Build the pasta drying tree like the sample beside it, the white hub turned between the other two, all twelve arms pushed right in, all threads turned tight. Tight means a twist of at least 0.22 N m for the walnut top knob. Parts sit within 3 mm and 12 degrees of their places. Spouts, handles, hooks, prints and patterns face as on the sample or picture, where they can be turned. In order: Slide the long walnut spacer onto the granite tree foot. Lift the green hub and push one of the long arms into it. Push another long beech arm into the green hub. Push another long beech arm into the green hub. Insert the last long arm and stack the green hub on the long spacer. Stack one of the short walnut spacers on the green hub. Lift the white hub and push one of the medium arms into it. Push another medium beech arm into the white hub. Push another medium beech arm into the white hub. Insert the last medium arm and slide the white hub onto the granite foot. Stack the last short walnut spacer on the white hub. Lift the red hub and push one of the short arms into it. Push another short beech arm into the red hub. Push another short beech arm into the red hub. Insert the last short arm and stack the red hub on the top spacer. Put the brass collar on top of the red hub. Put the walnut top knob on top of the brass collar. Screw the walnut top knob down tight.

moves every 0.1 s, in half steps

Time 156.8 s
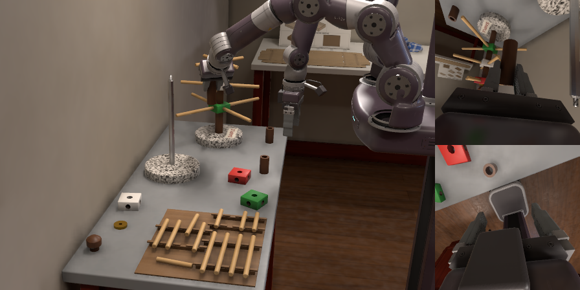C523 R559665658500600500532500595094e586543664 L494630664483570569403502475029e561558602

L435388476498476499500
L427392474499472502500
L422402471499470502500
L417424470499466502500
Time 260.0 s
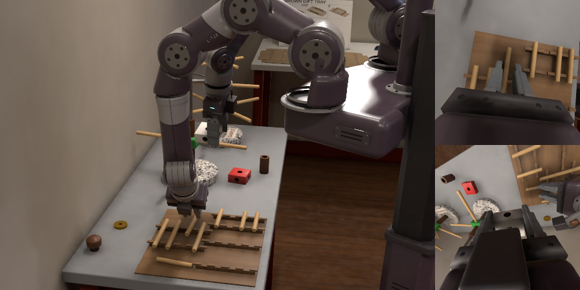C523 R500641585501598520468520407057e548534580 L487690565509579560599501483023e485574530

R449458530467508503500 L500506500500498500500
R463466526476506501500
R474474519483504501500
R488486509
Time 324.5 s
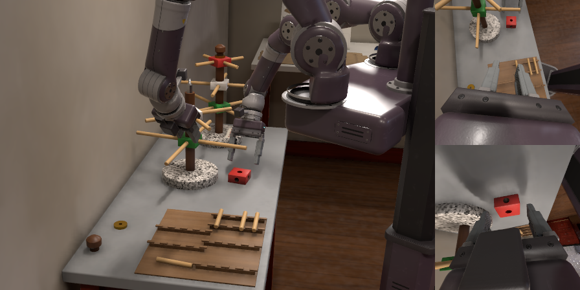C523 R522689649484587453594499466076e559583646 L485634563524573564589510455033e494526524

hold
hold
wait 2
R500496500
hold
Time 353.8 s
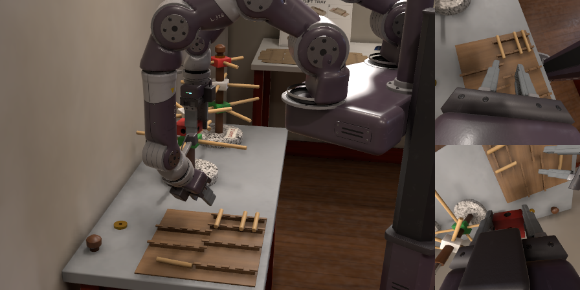C523 R489637580500600500465500406057e540533584 L496668547537573557582502443033e483557515

hold
hold
hold
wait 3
B502498503
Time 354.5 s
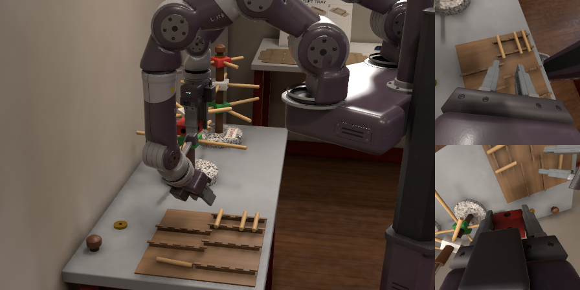C523 R489637580500600500464500407057e540533584 L496668547537573557582502443033e483557514

B506491510
R503498502 B512482520
B518472531
B525464541
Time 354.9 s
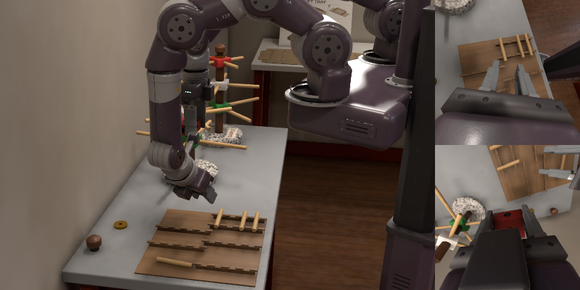C523 R487637583500600501471501404057e538533590 L496668551533573560586503449033e485557517

B530457549
B534452555
B537448560
B538447562
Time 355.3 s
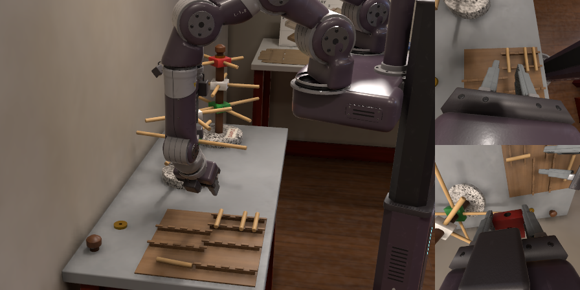C523 R483637591500600500488500401057e533533605 L497668561523573564593502464033e492557525

B538447562
B538447561
B536450558
B532455552
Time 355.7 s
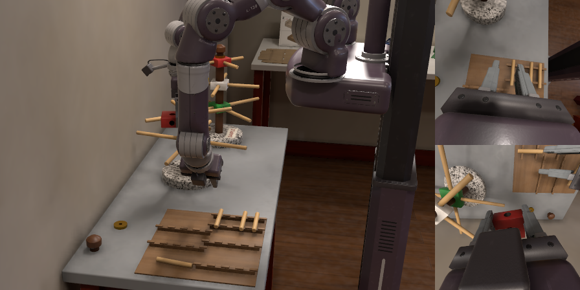C523 R477637598500600500506500400057e523533620 L496668571511573567598502482033e497557534

B527462544
B521469535
B515478526
B509487515
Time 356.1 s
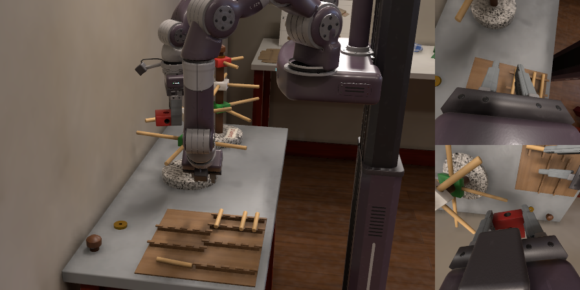C523 R473637601500600500515500401057e516533629 L495668576504573568600502491033e500557540

R504498498
hold
hold
hold
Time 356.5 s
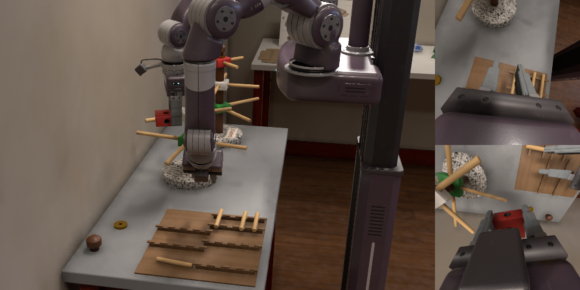C523 R473637600500600501516501401057e515533630 L495668576504573568600502492033e500557541

hold
R501498506 L512518500500502500500
L525542494501506498500
L537572485502508497500
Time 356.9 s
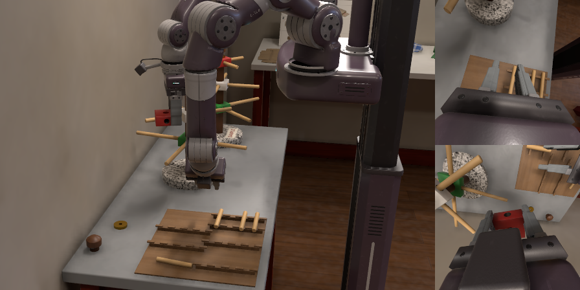C523 R473637601500600500515500401057e515533630 L498674575507572569599501489033e500562540

L545592481502510497490
L534578486501508498500
L519550495
L507522500
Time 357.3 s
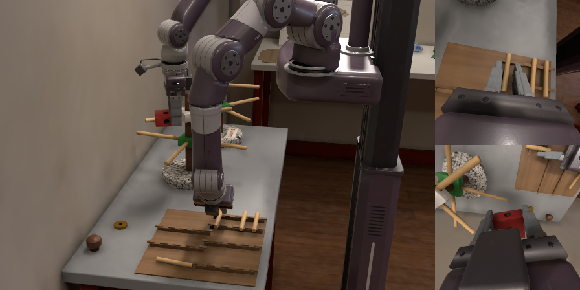C523 R473637601500600500516500401057e515533630 L504689572511571570599500484023e503578536

hold
L503498502
hold
hold
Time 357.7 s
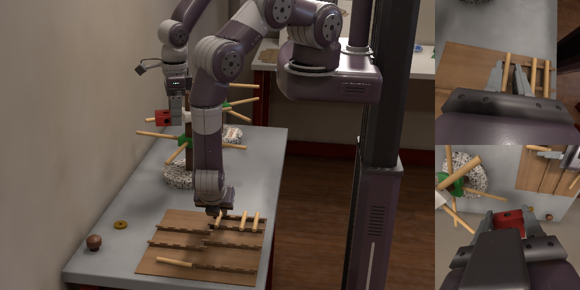C523 R473637601500600500516500401057e515533630 L504689572511571569599500484023e503579536

hold
L502498501
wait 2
L502506501
L502516501
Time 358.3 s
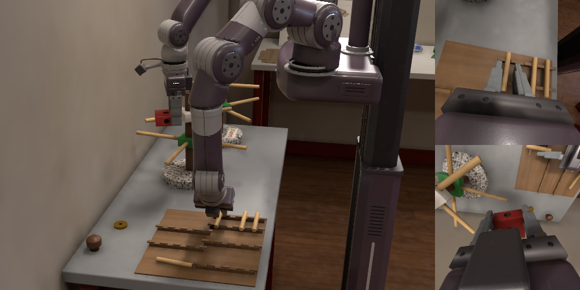C523 R473637601500600500516500401057e515533630 L504690572511571569599500484023e503580536

L503528499502500501500
L501532498
L500526500500500500500
L502516501
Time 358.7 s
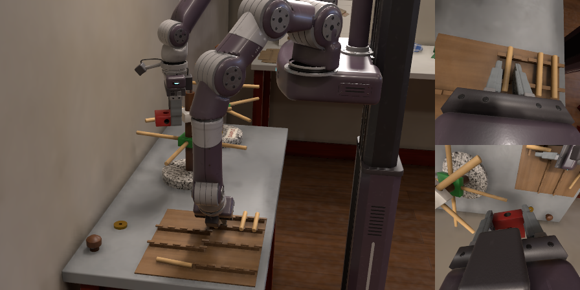C523 R473637601500600500516500401057e515533630 L504697572511571570599500484023e504586536

L502506501
hold
hold
L502500501500500500476
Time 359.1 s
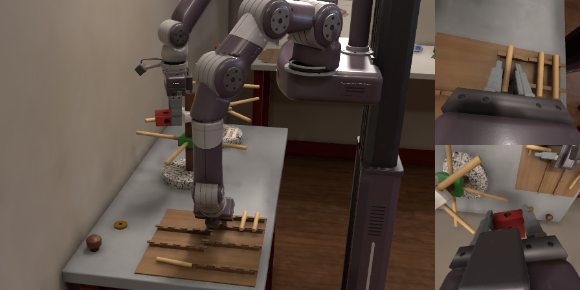C523 R473637601500600500516500401057e515533630 L504697572511571570599500484023e504587536

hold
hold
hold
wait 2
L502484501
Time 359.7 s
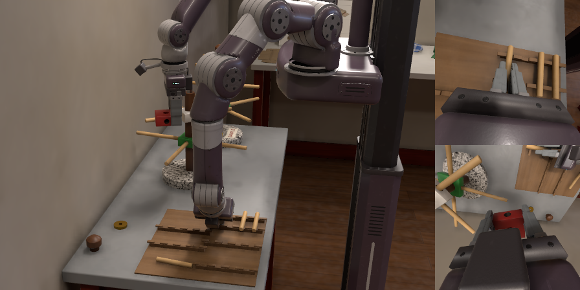C523 R473637601500600500516500401057e515533630 L504697572511571570599500484010e504587536

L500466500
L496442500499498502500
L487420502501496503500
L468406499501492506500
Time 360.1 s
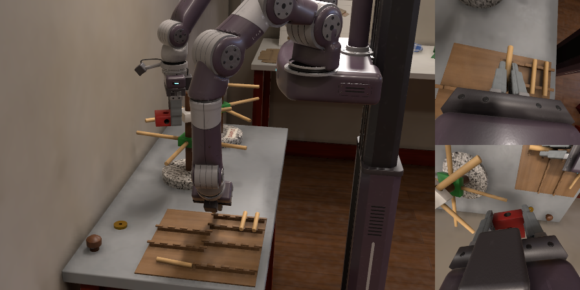C523 R473637601500600500516500401057e515533630 L502683571508572569599502487011e503575535

L452398498502488508500
L441394497501484510500
L437394496503482511500
L437394496503482511500
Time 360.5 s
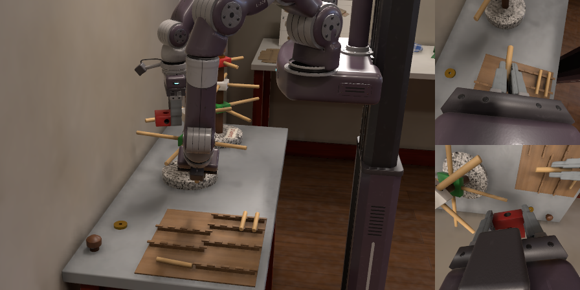C523 R473637601500600500516500401057e515533630 L489662570494572569600509499010e503554537

L437394496502482513500
L437394496502482513500
L441400501503484511500
L455422517502488508500
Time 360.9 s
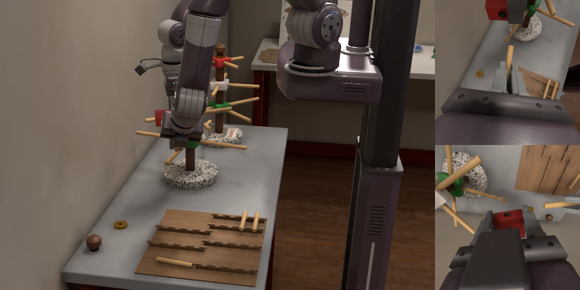C523 R473637601500600500516500401057e515533630 L476641570480571568598517511010e506536542

L469450530501492506500
L482476533
L492492528
L499498516
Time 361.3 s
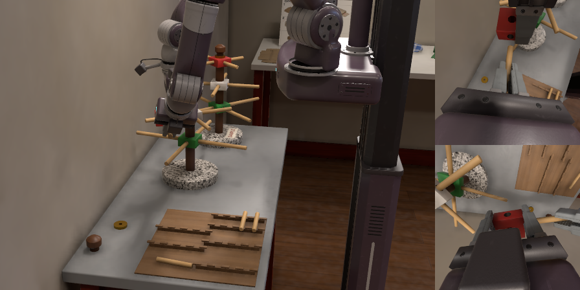C523 R473637601500600500516500401057e515533630 L472636576477570567597518513010e506531548

hold
hold
L497498517502498501500
L491498530
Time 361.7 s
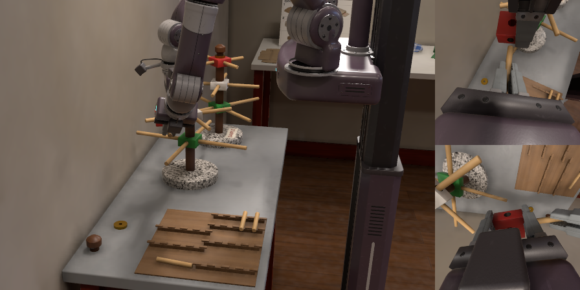C523 R473637601500600500516500401057e515533630 L471637578477570568597519514010e506531549

L494498529
L498498522
L495500523503504502500
L493502526506510501500
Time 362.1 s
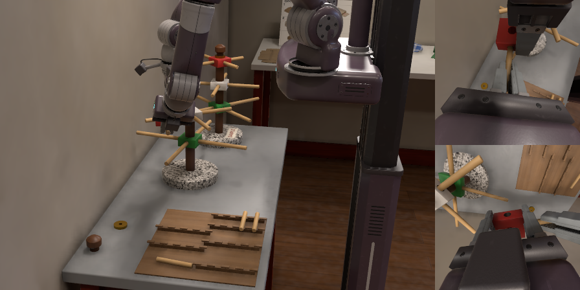C523 R473637602500600501515501401057e515533630 L470637583478569569597519512010e504531552

L494500522506508501500
hold
L501500510
hold
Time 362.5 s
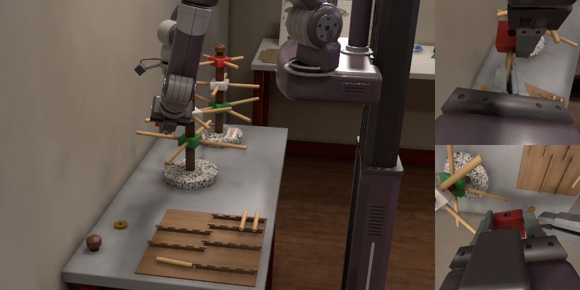C523 R473637602500600501514501401057e515533630 L469637584480568571598519510010e503533553

L501498510
L499498513
L498498518
L498500522
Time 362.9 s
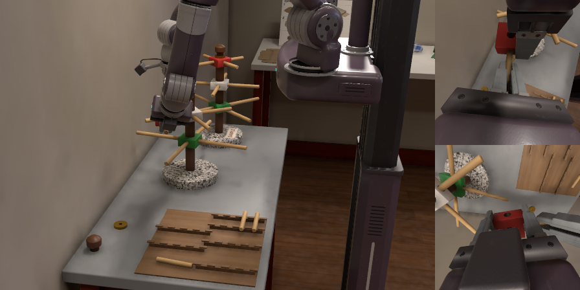C523 R473637602500600501514501401057e515533630 L469637585480568571598519510010e503533553

L499498525
L499498528
L498498529
L499498525504500500500
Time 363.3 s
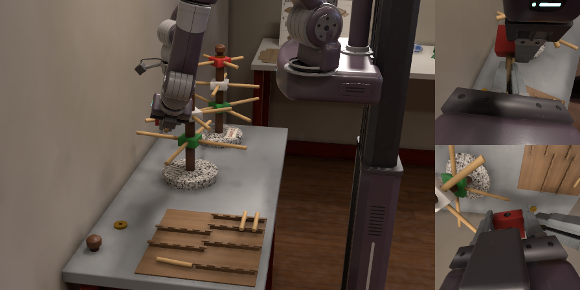C523 R473637603500600502513502401057e515533630 L469637588480569570598519510011e502532556

L500498519
L504496505500494500500
L508496495497488501523
L508496498498492499500
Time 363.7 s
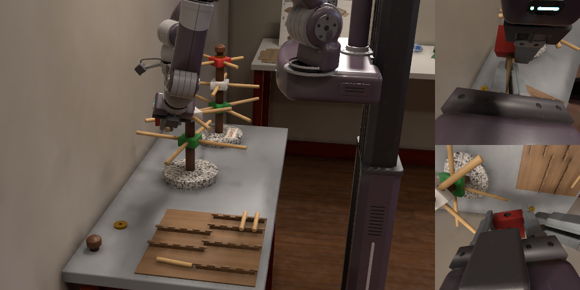C523 R473637601500600501515501401057e515533630 L470637587476570568597519514028e504531556

hold
L502498501
L501496498
L504488493
